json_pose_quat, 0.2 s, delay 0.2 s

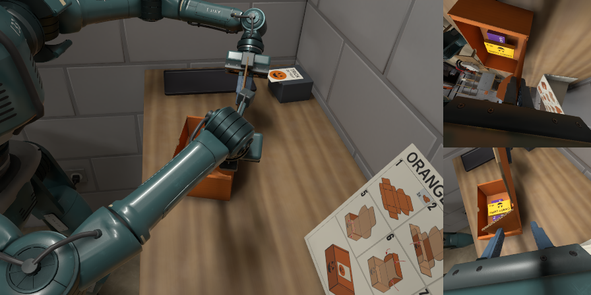R 517 59 169, -1 64 -77, 100 2 1, 56. L 518 268 164, -4 -74 -68, 100 -2 -4, 6. Base. Camera 552 -491 660, -8 75 -65, 99 14 4
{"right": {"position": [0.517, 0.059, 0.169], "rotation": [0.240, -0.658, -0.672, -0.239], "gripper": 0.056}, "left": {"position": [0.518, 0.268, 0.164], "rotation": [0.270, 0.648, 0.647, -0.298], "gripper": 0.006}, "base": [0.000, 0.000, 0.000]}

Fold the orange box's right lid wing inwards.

{"right": {"position": [0.515, 0.101, 0.168], "rotation": [0.284, -0.649, -0.655, -0.262], "gripper": 0.044}, "left": {"position": [0.519, 0.266, 0.163], "rotation": [0.271, 0.646, 0.648, -0.297], "gripper": 0.000}}
